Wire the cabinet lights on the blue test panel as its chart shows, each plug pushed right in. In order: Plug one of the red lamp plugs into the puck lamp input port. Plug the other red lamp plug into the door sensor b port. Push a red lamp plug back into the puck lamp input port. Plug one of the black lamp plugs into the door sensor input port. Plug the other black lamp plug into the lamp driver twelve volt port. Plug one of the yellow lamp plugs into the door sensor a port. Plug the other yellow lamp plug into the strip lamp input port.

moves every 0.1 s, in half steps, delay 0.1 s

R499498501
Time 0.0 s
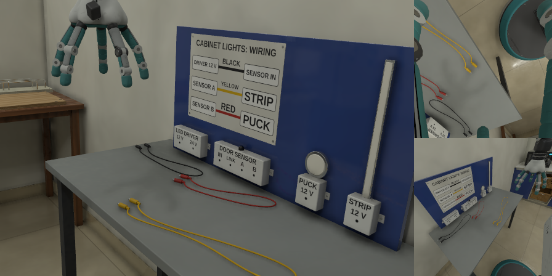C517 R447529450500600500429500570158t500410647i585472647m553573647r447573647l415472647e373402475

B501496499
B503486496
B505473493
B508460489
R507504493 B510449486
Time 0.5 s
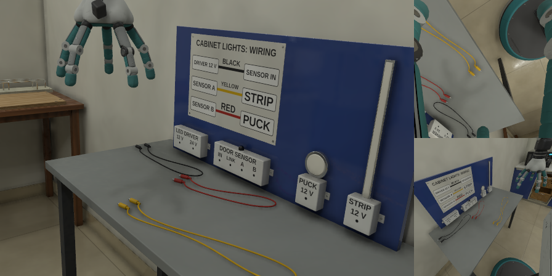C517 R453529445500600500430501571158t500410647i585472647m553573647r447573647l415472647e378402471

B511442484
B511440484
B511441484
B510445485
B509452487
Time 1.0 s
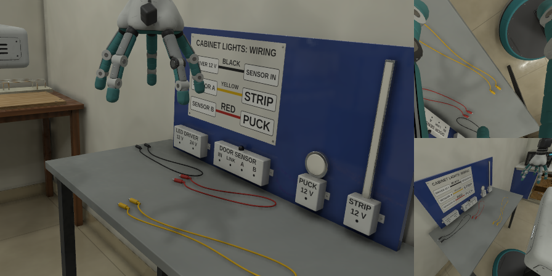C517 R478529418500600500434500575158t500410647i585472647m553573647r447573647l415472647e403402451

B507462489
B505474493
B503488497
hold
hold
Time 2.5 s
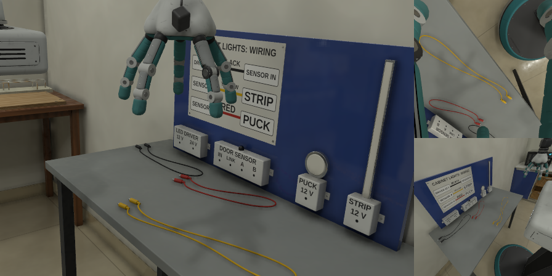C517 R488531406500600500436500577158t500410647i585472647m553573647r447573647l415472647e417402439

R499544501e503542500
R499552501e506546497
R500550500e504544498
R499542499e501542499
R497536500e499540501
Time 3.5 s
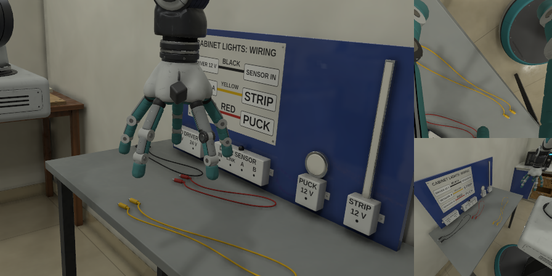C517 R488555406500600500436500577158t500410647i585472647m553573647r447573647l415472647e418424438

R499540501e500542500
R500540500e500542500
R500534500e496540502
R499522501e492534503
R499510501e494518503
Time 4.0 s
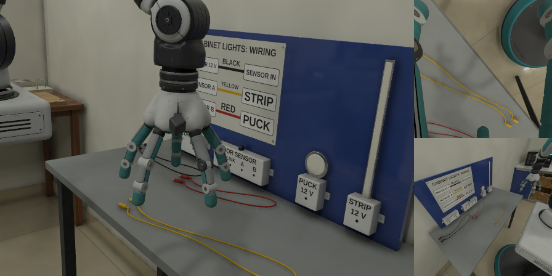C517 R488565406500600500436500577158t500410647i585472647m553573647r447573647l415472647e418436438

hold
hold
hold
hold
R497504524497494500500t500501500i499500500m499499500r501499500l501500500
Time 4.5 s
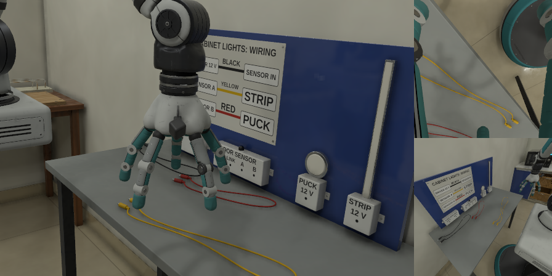C517 R488566406500600500436500577158t500410647i585472647m553573647r447573647l415472647e417438439

R495510550493484499500t500505500i495502500m497496500r503496500l505502500
R497512560489476498500t500508500i492503500m495494500r505494500l508503500
R497510554487470496500t500510500i491503500m495492500r505492500l509503500
R498510550487466496500t500510500i491503500m494492500r506492500l509503500
R497510548487466496500t500507500i491503500m494492500r506492500l509503500
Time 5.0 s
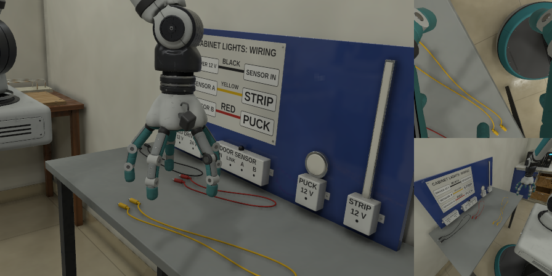C517 R488568418503600491423508563143t500421647i576475647m547564647r453564647l424475647e415437444

R497510548488466495500t500506500i490503500m494492500r506492500l510503500
R497510545488466495500t500505500i490503500m494491500r506491500l510503500
R495510544490466496500t500506500i490503500m494491500r506491500l510503500
R496510543491464495500t500507500i490503500m494491500r506491500l510503500
R496508543493464493500t500508500i490503500m493491500r507491500l510503500
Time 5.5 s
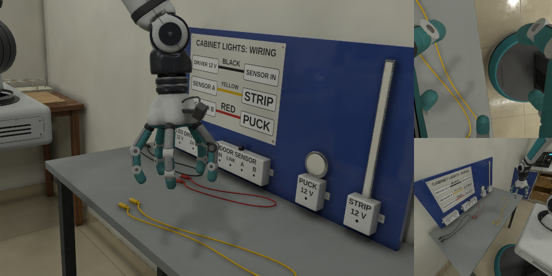C517 R488571431511598482407516534115t500431647i561480647m538551647r462551647l439480647e412435449

R496508543493466493500t500508500i489504500m493491500r507491500l511504500
R496510543493466493500t500508500i489504500m493491500r507491500l511504500
R496510543494464492500t500508500i489504500m493491500r507491500l511504500
R496510543495464493500t500508500i489503500m493491500r507491500l511503500
R496510543497464492500t500509500i489503500m493490500r507490500l511503500
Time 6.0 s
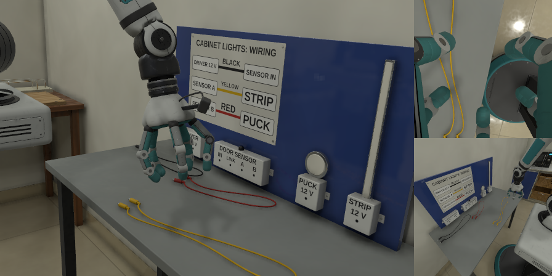C517 R487574443523595481403524500084t500444647i545486647m527538647r473538647l455486647e410434453

R496510543498464493500t500510500i489504500m493490500r507490500l511504500
R496510543498464493500t500511500i489504500m493490500r507490500l511504500
R496510543500464494500t500511499i489504499m493491499r507491499l511504499
R498510544501464493500t500511499i494502499m496495499r504495499l506502499
R498510544503464494500t500511500i495502500m497496500r503496500l505502500
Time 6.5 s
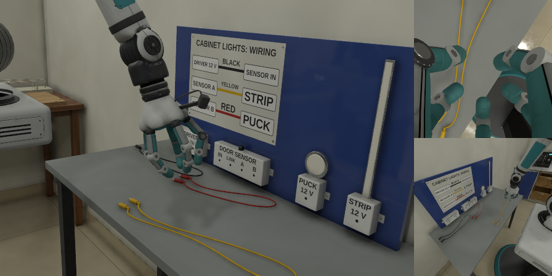C517 R487576455535593489410529467050t500460647i529491647m517524647r483524647l471491647e408434455

R498512544503464494500t500511500i497501500m499498500r501498500l503501500
R498512544505464494500t500502499i494502498m497495498r503495498l506502498
R497512545505464494500t500511495i481506491m489484491r511484491l519506491
R498512547507464495500t500503500i500499500m500500501r500500501l500500501
R498512547508464497500t500501502i505498503m503505503r497505503l495498503
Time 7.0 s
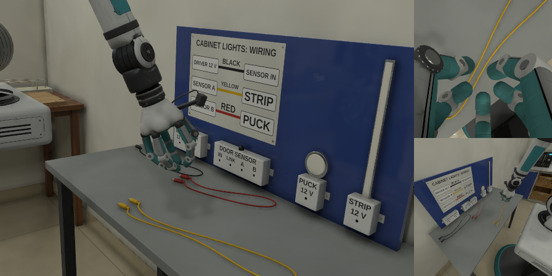C517 R487579468541591504428535440023t500475644i516495642m510513642r490513642l484495642e410435456

R498512547510464498500t500497501i505498502m503504502r497504502l495498502
R498510547508464500500t500500501i504499502m503504501r497504501l496498501
R499512545508464500500
R499512545511464499500l497499501
R498510547511466502500
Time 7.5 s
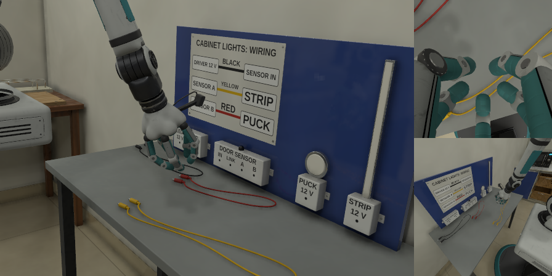C517 R486583482537589525452541422035t500474647i524492647m515521646r485521646l476492646e416436458

R501510547511466502500i501500500
R499510545511464502500
R499510545510464501500
R499510545510464501500
R499510545510464504500
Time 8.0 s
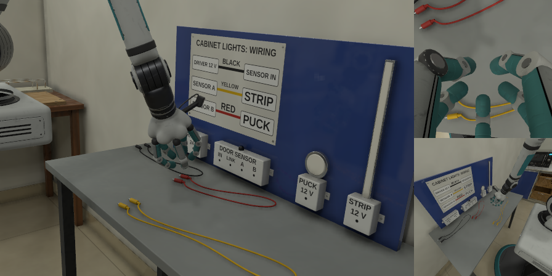C517 R486586495524587543479548415036t500474647i525492647m515521646r485521646l475492646e424440459

R501510544510464504500
R501510544509464502500
R501508544507464504500
R501508544507464504500
R501508544506464503500
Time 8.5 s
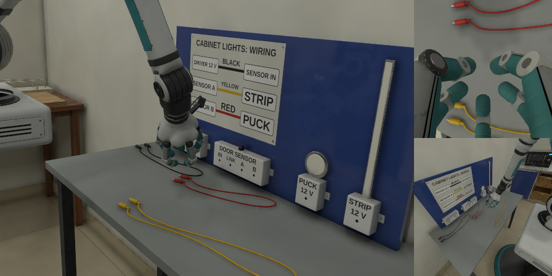C517 R486589508504584554506554416036t500474647i525492647m515521646r485521646l475492646e434446463

R498508544506464503500
R498508544506464503500
R499510543503464503500
R502510542501464501500
R501508544501464501500
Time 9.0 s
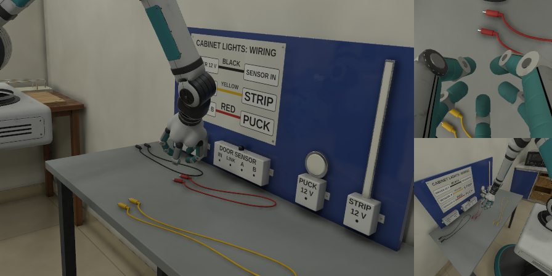C517 R485592520483582555532557425036t500474647i525492647m515521646r485521646l475492646e443454469

R499508545501464501500
R499510545500464500500
R499510545500464500500
R499512545499464499500
R499516545499464499500
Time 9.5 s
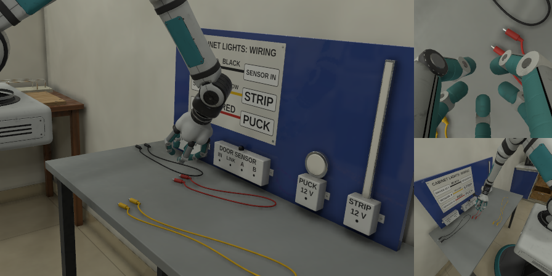C517 R485595533465582546555558440036t500474647i525492647m515521646r485521646l475492646e449462478

R498520547497464500500
R498528544494464500500
R499534540493466499500
R500540530496476499500
R499542518497486500500
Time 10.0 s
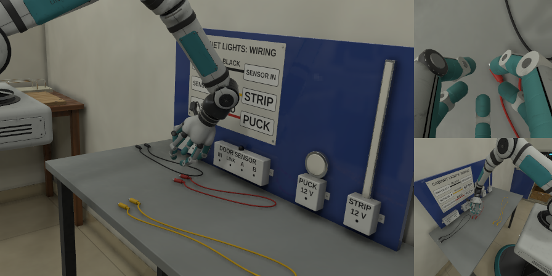C517 R484603544453584528573555458036t500474647i525492647m515521646r485521646l475492646e453475490

R497528506
hold
R500496497501500499500
hold
R499502499t500498500i502499500m501501500r499501500l498500500
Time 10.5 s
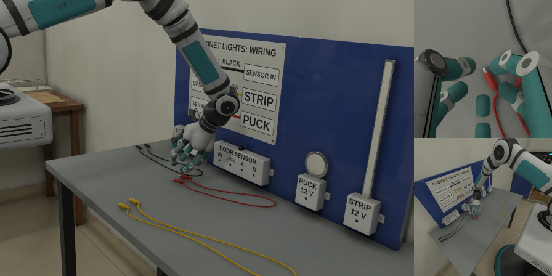C517 R484608546452584525574555461036t500474647i525492647m515521646r485521646l475492646e454481493

R496524496
R493542493500498500500t500499500
R493542493
R497530497
R499518499
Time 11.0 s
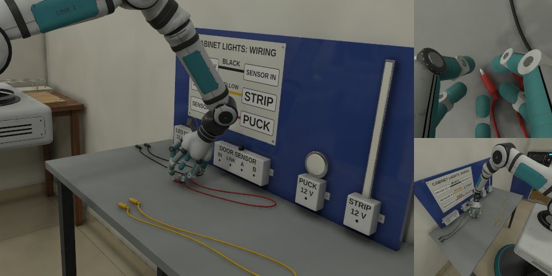C517 R483616545451584525574555462039t500472647i527491647m516522646r484522646l474492647e456485495

R500508497
hold
hold
R499500499
hold
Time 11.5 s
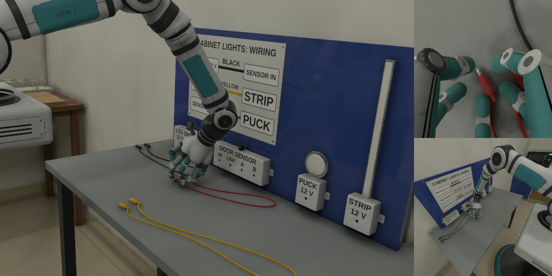C517 R483618545451584525575555462039t500472647i527491647m516522646r484522646l474492647e457487495

hold
hold
R498496496
hold
hold
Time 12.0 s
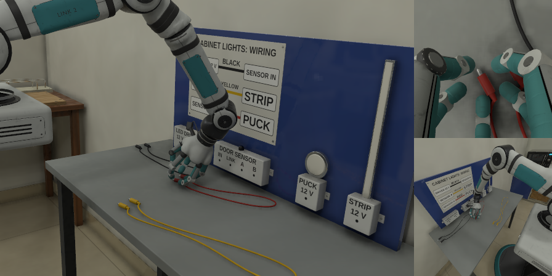C517 R483618545451584525575555462039t500472647i527491647m516522646r484522646l474492647e457487495

hold
R499500499
R499502499
R499502499
hold
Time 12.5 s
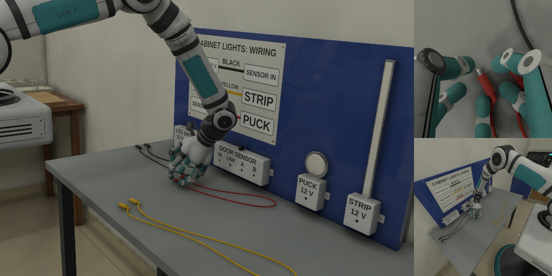C517 R483618545451584525575555462039t500472647i527491647m516522646r484522646l474492647e457487495

hold
R500502497
R500504497
hold
Rm500502501
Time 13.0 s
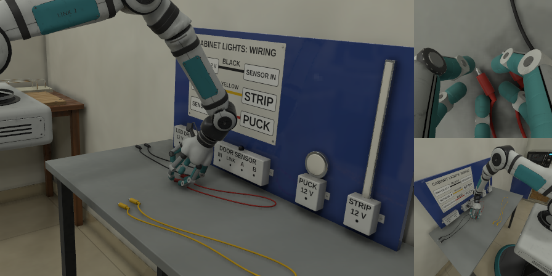C517 R483619545451584525575554462038t500472647i527491647m516521646r484521646l474492647e457488495

Rr500502501
Rm500503501
Rt500502500i498501500m499501501r501501501l502500500
R500502497t500506500i495502500m497498501r503498501l505501500
R501502496t500509500i491503500m495495501r505495501l508502500
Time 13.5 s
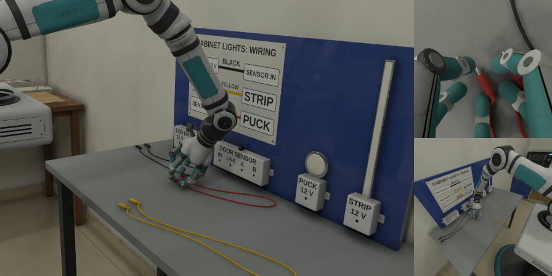C517 R483619545452584525575554462036t500474647i526492647m516520646r484520646l474492647e457488495

R503504494t500510500i490503500m494493500r506493500l510503500
R501504496t500506500i494502500m496496500l510503500
R503504497t500506500i494502499m496496500r502498500l505502500
R503504497t500502499i497501499m498500499r502499499l502501499
R501506496t500506497i491503495m494494496r506494496l508503495
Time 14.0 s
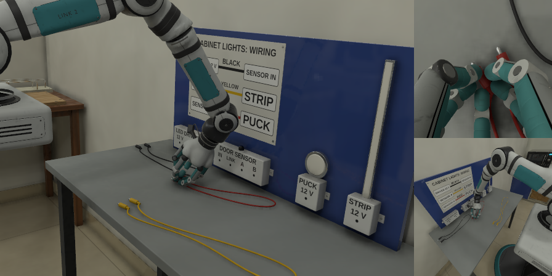C517 R484620544451584525575555462015t500485647i515495647m511512646r489512646l485495647e458489495

R501506496t500506497i491503496m494495496
Ri493502497l506502497
hold
hold
Ri508498500r505497498l492498500
hold
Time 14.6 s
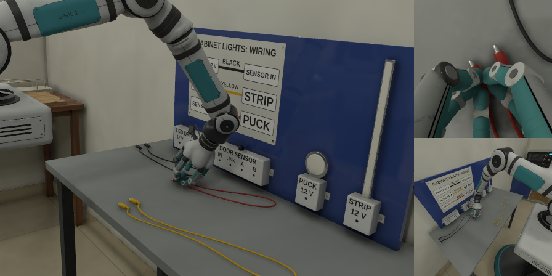C517 R485620543451584525575555462009t500489645i511496645m510509645r491509645l489496645e458490495

Ri508498500l492498500
Rt500502499i510497502l489497502
Ri510497502m495499499l491497502
Ri509497502
Ri511497502m495500499
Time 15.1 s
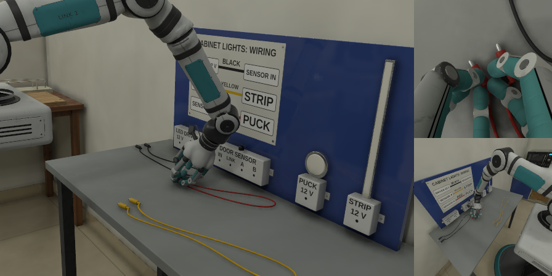C517 R485620543451584525575555462008t500489645i523492646m510507644r491509645l476492646e458490494

Ri512498501
hold
hold
hold
hold
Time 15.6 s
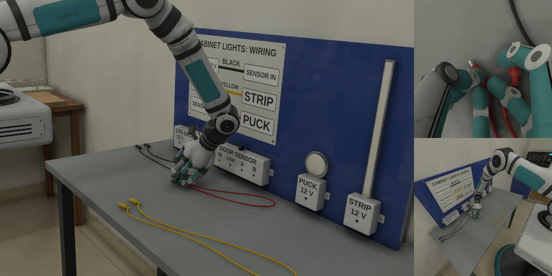C517 R485620543451584525575555462008t500489645i535489647m509507645r491508645l473492646e458490494

hold
hold
R499498499
R499494499
R497490500
R496486499
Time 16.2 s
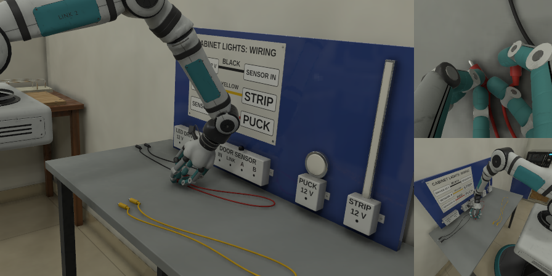C517 R485620543451584525575555462007t500490645i537489647m509507645r491508645l473492646e458490494

R499482499
R501476499
R500474497
R499472499
R499470499
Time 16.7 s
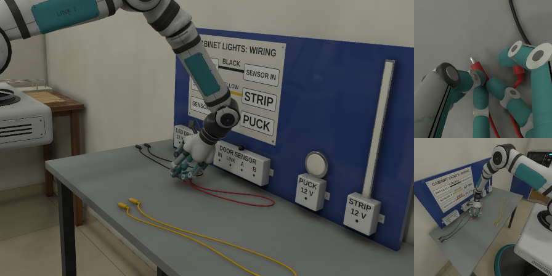C517 R485615543451584525575555462005t500491644i537489647m508508645r492507644l473492646e457486494

R499470499
R500480497
hold
hold
hold
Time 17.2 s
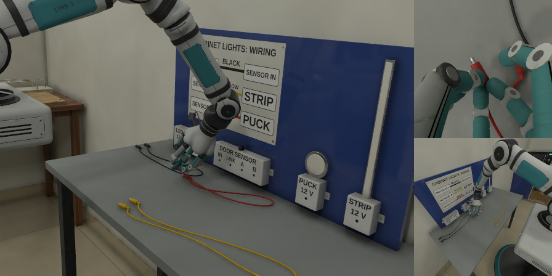C517 R485610543451584525575554462005t500491644i537489647m508508645r492507644l473492646e455482493

R508480488500504500500
R517462478500512500500
R529464465497522500500
R536478457496530502500
R539488454497534503500
